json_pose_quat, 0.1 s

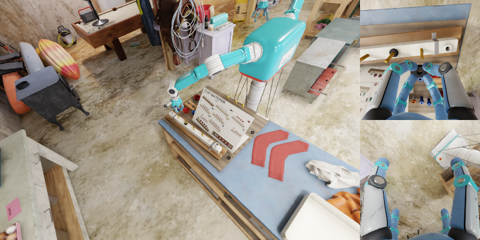R 309 -373 1256, 0 1 -100, 1 100 1, 126, tips 0 -73 123, 72 0 123, 0 72 123, -72 0 123. L 242 756 1009, 1 -1 -100, 76 64 0, 19, tips 0 15 123, 15 0 123, 0 -17 124, -16 0 124. Base. Camera -416 1179 1849, 53 -34 -78, -67 -73 -14
{"right": {"position": [0.309, -0.373, 1.256], "rotation": [0.002, 0.006, 1.000, 0.004], "gripper": 0.126, "thumb": [0.000, -0.073, 0.123], "index": [0.072, 0.000, 0.123], "middle": [0.000, 0.072, 0.123], "ring": [-0.072, 0.000, 0.123]}, "left": {"position": [0.242, 0.756, 1.009], "rotation": [0.005, 0.422, 0.907, -0.002], "gripper": 0.019, "thumb": [0.000, 0.015, 0.123], "index": [0.015, 0.000, 0.123], "middle": [0.000, -0.017, 0.124], "ring": [-0.016, 0.000, 0.124]}, "base": [0.000, 0.000, 0.000]}

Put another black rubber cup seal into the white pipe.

{"left": {"position": [0.243, 0.756, 1.007], "gripper": 0.004, "thumb": [0.000, 0.010, 0.121], "index": [0.009, 0.002, 0.121], "middle": [0.000, -0.011, 0.121], "ring": [-0.010, 0.002, 0.121]}}
